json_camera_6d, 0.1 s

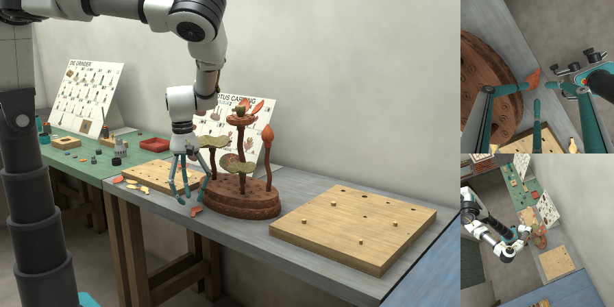R -118 131 1232, 7 95 30, -97 0 23, 40, tips 0 -26 199, 23 13 200, -23 13 199. Base. Camera 543, -4 -95 -31
{"arm": {"position": [-0.118, 0.131, 1.232], "rotation": [-0.222, 0.310, -0.924, -0.973, -0.005, 0.232], "gripper": 0.040, "thumb": [0.000, -0.026, 0.199], "index": [0.023, 0.013, 0.200], "middle": [-0.023, 0.013, 0.199]}, "base": [0.000, 0.000, 0.000]}

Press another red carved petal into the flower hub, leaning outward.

{"arm": {"position": [-0.114, 0.137, 1.233], "rotation": [-0.201, 0.308, -0.930, -0.977, 0.005, 0.213], "gripper": 0.040, "thumb": [0.000, -0.026, 0.199], "index": [0.023, 0.013, 0.199], "middle": [-0.023, 0.013, 0.199]}, "base": [0.000, 0.000, 0.000]}
